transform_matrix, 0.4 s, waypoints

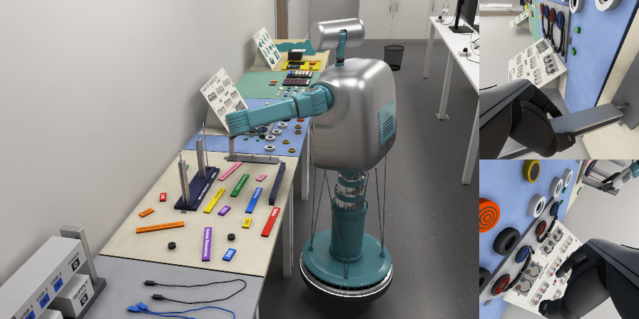R 549 -413 132, 93 -17 -32, 17 98 -1, 27, tips 15 17 124, 15 76 125, 7 44 74. L 548 181 128, 66 40 -64, -51 86 1, 8, tips 16 -29 124, 16 -62 124, 6 -44 66. Base. Camera -657 1661 1005, 55 -69 -47, -80 -59 -6
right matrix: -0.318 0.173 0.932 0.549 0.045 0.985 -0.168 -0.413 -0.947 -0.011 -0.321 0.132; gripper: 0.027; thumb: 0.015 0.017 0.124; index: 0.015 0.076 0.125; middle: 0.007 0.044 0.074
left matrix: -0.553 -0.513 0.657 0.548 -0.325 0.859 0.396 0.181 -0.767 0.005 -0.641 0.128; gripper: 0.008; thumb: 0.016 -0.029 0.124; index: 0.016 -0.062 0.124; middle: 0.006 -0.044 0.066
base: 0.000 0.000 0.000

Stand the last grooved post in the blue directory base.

right thumb: 0.016 0.018 0.124; index: 0.016 0.076 0.125
left matrix: -0.554 -0.505 0.662 0.548 -0.321 0.863 0.389 0.183 -0.768 0.003 -0.641 0.197; gripper: 0.000; thumb: 0.018 -0.058 0.113; index: 0.020 -0.038 0.114; middle: 0.006 -0.045 0.062
